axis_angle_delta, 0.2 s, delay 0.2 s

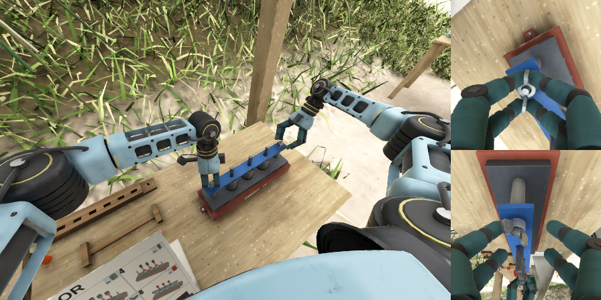R 456 -420 184, -12 52 -85, -97 -22 0, 44, tips 18 -31 131, 19 30 131, -19 30 131, -19 -30 131. L 392 -85 175, -20 4 -98, 94 -28 -20, 0, tips 19 8 130, 19 -6 130, -19 -8 130, -19 6 130. Base. Camera 125 -30 675, 59 -23 -77, -36 -93 0

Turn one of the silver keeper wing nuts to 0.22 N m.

right position: -4.6 1.3 -0.1; rotation: -0.89 -0.25 -0.38 0.2; gripper: 4.4; thumb: 0.0 0.1 0.0; index: 0.0 0.1 0.0; middle: 0.0 0.1 0.0; ring: 0.0 0.0 0.0
left position: 0.1 0.0 -0.2; rotation: 0.01 0.03 -1.00 2.3; thumb: 0.0 -1.8 -1.0; index: -0.1 3.1 -2.3; middle: -0.1 2.8 -1.7; ring: -0.1 -2.7 -1.8
base: 0.0 0.0 0.0
